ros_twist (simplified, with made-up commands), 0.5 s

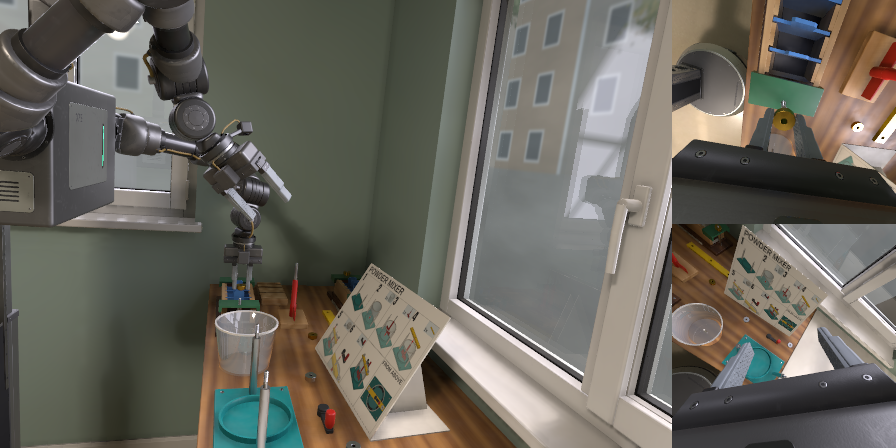R 511 -157 463, 69 16 -70, 65 -58 50, 90. L 464 276 154, 0 0 -100, 100 8 0, 28. Base. Camera 488 -1034 580, 18 97 -16, 98 -17 10

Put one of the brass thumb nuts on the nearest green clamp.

right_twist: {linear: {x: 0.000, y: 0.000, z: 0.000}, angular: {x: 0.00, y: 0.00, z: 0.00}}
right_gripper: {position: 0.090}
left_twist: {linear: {x: -0.001, y: 0.001, z: -0.023}, angular: {x: -0.02, y: 0.00, z: 0.00}}
left_gripper: {position: 0.019}
cmd_vel: {linear: {x: 0.000, y: 0.000}, angular: {z: 0.000}}
